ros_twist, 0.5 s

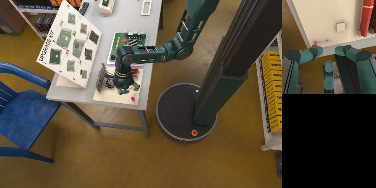R 363 187 91, -15 -11 -98, -60 -78 18, 30, tips 0 -23 152, 20 12 152, -20 12 153. Base. Camera 158 593 968, 15 -39 -91, -98 -18 -9

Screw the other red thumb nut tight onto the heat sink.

twist: {linear: {x: -0.020, y: 0.065, z: -0.044}, angular: {x: 0.20, y: -0.26, z: 0.27}}
gripper: {position: 0.030}
thumb: {thumb_x: 0.000, thumb_y: 0.000, thumb_z: 0.000}
index: {index_x: 0.000, index_y: 0.000, index_z: 0.000}
middle: {middle_x: 0.000, middle_y: 0.000, middle_z: 0.000}
cmd_vel: {linear: {x: 0.000, y: 0.000}, angular: {z: 0.000}}
